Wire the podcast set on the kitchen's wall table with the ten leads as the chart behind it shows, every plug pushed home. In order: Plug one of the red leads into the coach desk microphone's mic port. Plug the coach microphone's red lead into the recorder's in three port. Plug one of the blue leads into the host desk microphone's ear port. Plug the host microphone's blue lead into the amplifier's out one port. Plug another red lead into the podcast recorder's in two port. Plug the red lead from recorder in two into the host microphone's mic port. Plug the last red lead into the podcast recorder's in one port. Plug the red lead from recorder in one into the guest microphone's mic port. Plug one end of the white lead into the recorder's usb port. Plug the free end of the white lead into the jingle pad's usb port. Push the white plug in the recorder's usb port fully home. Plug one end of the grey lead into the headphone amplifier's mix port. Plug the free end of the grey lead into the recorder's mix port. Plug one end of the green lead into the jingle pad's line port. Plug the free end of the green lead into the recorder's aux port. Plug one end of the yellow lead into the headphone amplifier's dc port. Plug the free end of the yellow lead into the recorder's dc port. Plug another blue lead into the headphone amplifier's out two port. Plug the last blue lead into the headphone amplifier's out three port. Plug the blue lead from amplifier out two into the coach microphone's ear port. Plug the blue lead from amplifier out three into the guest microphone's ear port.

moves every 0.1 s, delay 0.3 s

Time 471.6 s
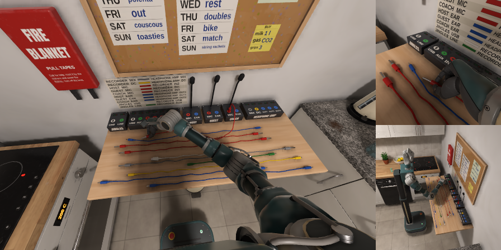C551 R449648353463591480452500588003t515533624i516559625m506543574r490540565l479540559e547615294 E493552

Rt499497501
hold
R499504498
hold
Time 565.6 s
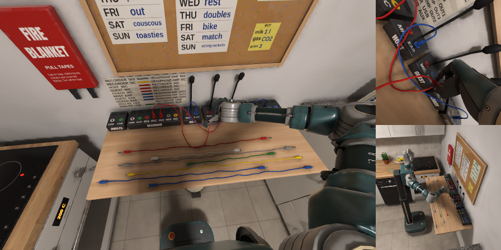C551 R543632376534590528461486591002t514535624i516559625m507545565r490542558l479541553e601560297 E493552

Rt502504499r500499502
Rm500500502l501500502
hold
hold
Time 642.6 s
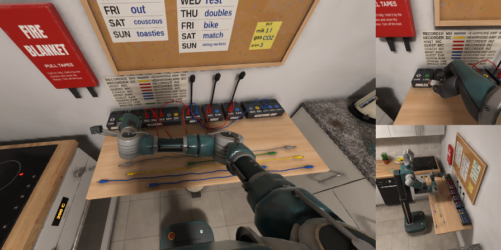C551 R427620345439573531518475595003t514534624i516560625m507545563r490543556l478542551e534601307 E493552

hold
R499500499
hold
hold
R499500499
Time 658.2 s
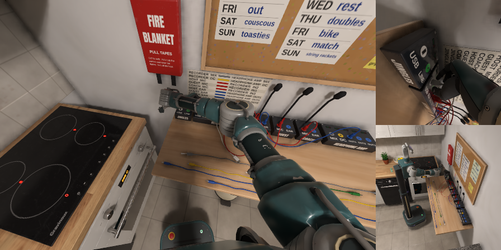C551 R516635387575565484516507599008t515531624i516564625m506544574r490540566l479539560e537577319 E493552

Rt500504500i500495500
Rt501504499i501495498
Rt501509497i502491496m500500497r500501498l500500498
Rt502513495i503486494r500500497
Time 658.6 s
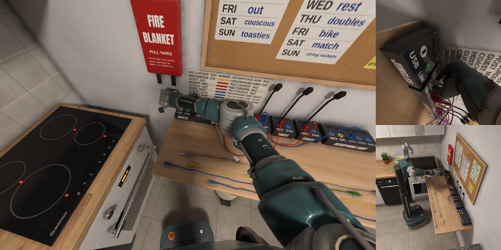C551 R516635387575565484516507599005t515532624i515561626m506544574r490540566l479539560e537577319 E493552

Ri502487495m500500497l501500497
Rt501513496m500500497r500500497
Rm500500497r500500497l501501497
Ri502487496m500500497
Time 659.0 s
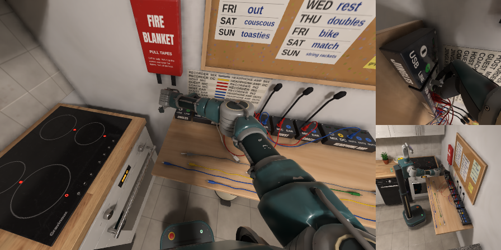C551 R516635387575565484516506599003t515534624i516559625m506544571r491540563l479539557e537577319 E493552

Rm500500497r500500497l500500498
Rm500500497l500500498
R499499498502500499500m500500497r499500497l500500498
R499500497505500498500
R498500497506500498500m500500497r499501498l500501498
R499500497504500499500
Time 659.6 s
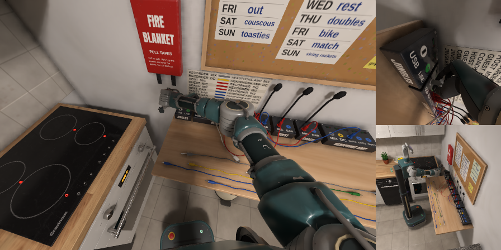C551 R516635387575565484516506599003t515534624i516560625m506544567r491540559l479539554e537577319 E493552

hold
hold
R499502497t502516495i503483494m500501500r500502499l500501500
R499504496t504525490i505474489r500502500
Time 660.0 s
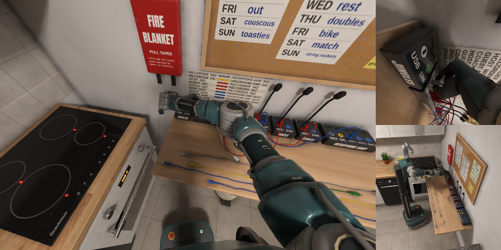C551 R515635386576564488516500599003t515534624i516560625m506544564r490541557l479540552e537578319 E493552

R499506496t504528488i505471486
R499507496t505528488i506469485r500501500
R499507496r500501499l500500499
Ri506469485
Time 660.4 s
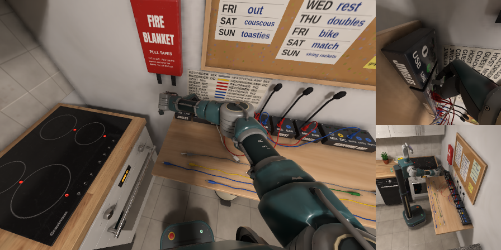C551 R515636386576564488516499599002t514536623i515560626m506545563r490542557l478541552e537578319 E493552

R499502497
R500499499
R500499499
hold
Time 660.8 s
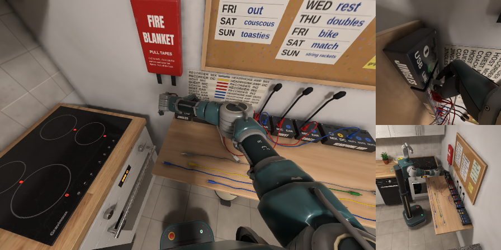C551 R515636386576564489516499599002t513536623i515560626m506545563r490543556l478541551e537579319 E493552

hold
Rt502515495i502484494
Rt499500500i500499500
Rt500499500i500501500
Rt500499500i500501500
Rt501498500i500501500
Rt501497500i500502500
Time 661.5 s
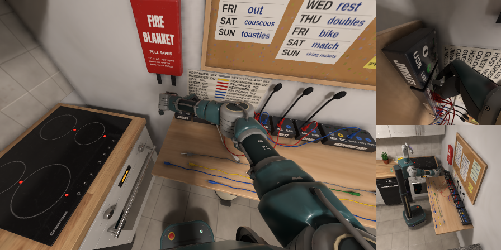C551 R515636386576564488516500599004t514534624i515561626m506545563r490543556l478541551e538578319 E493552

Rt501496500i500504500
Ri500503499
Rt500498500m500500502r500499502l500499501
Rm500497504r500498506l501498505
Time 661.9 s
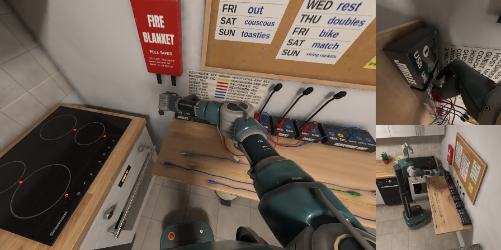C551 R515636386576564488516500599008t515532624i515563626m506545563r490543556l478541551e538578318 E493552

Rm500499504r500498504l501499504
R498499499i499499500m500499507r500498506l501498504
R495498499r500499505l500500504
R491496500t500499500i500499500m500500505r500499505
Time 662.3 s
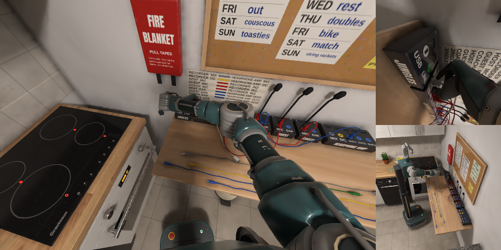C551 R515636386576564488516500599011t515529624i515566625m506543567r490541560l478540554e538578319 E493552

R486492500r500500502l500501503
R481487499501501500500m500500502r500500501
R483482492502503501500m500500502l501500501e489490502
R489479482503505504500
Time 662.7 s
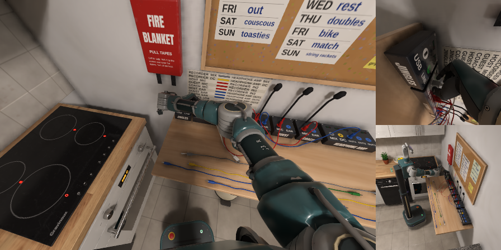C551 R512635386576564488516500599011t515528624i515566625m506543572r490540565l478540558e534578318 E493552

R500478470504507507500
R510478458505510509500
R516478452506512510500e542482504
R518480451506512511500e540458506
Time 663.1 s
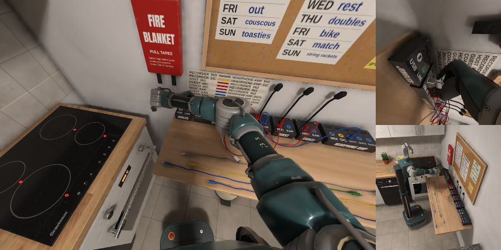C551 R508628382573567487521497598011t515528624i515566625m507543574r490540566l479540559e534575319 E493552

R523483453505512511500e538451504
R531489456505513511500e543464497
R539493459505514511500e548474491
R545496462505514511500e550472487
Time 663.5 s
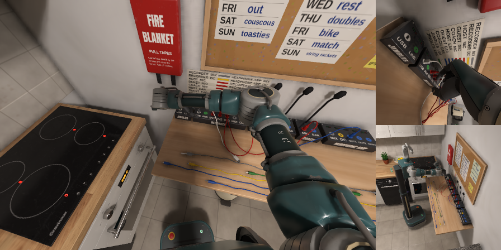C551 R514620363560578484535493593011t515528624i515566625m507543574r490540566l479540559e550567321 E493552

R547498464505513511500
R547499464505513511500
R546503463506513511500
R543508462506513511500
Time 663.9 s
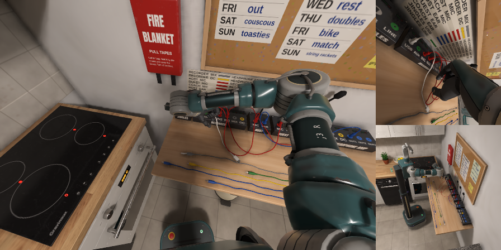C551 R532618346541589481554492584011t515528624i515566625m507543574r490540566l479540559e575551316 E493552

R538516460505512510500
R533522461505512510500
R527526466505510509500
R520528474504508507500e516484483
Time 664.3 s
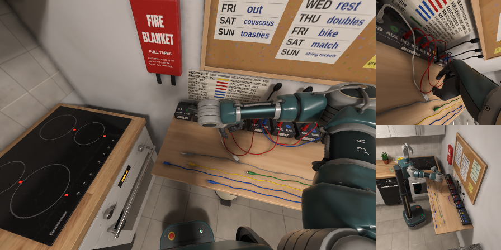C551 R548622331524596483569496572011t515528624i515566625m507543574r490540566l479540559e596555302 E493552

R512526483502505504500e505482495
R504519493
R500514497
hold
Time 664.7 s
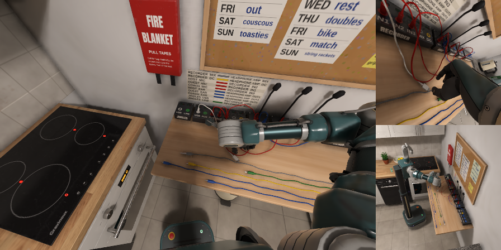C551 R557633321512598487577499564011t515528624i515566625m507543574r490540566l479540559e604553294 E493552

R500501498
hold
hold
hold
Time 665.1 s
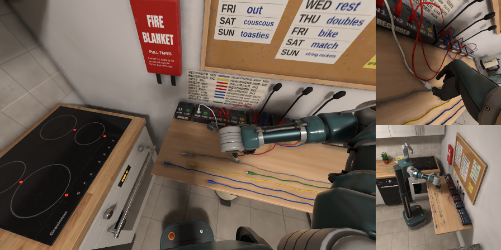C551 R557637320511598487577500563011t515528624i515566625m507543574r490540566l479540559e605555294 E493552

R498506500500502500500
R498513500500504500500
R498519500500504500500
R498520499500504500500
R498517499
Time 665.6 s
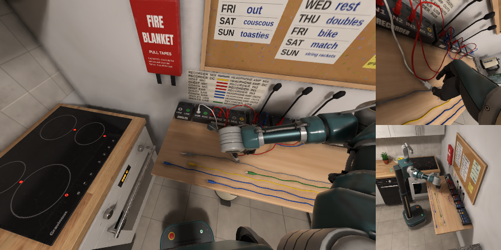C551 R557638320511598487578500563011t515528624i515566625m507543574r490540566l479540559e604555294 E493552

R499512499
R499507499
R499504499
hold
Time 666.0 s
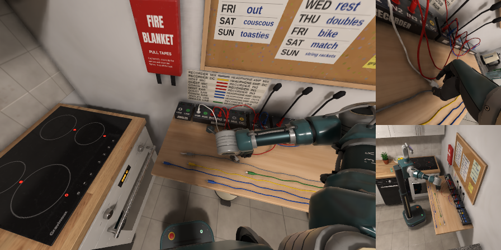C551 R557646320511598486581500558011t515528624i515566625m507543574r490540566l479540559e601560297 E493552

Rt501500501
hold
hold
Ri500499501
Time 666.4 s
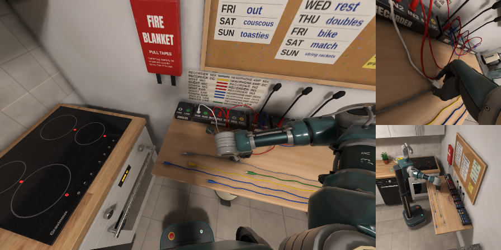C551 R557647320510598486581500558011t514528624i515566625m507543574r490540566l479540559e601560297 E493552

hold
Rt502496500i500502500
R499502499t503489500i500510500
R499501500t503484500i500516500
Rt503483500i500517500
Rt502485500i500514500
Rt502489500i500508499
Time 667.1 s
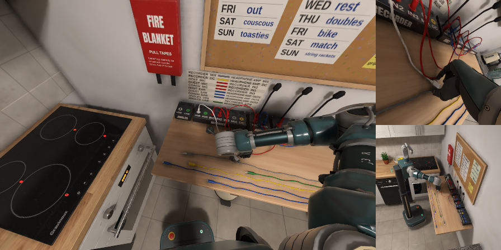C551 R557647321511598486581500558019t515523624i515571625m507543574r490540566l479540559e601560297 E493552

R499500498
Ri500499500
Rt501496500i500494500
R499500499t501499500
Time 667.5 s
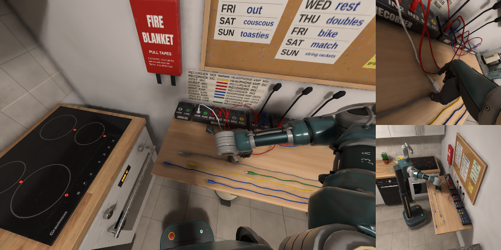C551 R557647321510598486581500558037t516512624i515584625m506543574r490540566l479540559e601560297 E493552

Rt500500501i500495500
R500498499t500501501e500497500
R499497499t500503501e501496500
R499497499e502497499
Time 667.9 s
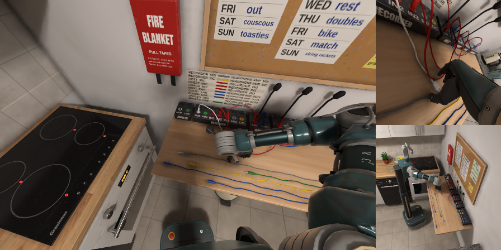C551 R557647321510598486581500558036t516510624i515579625m506543574r490540566l479540559e601560297 E493552

Rt499504499e501499499
Rt499504499
hold
Ri500498500
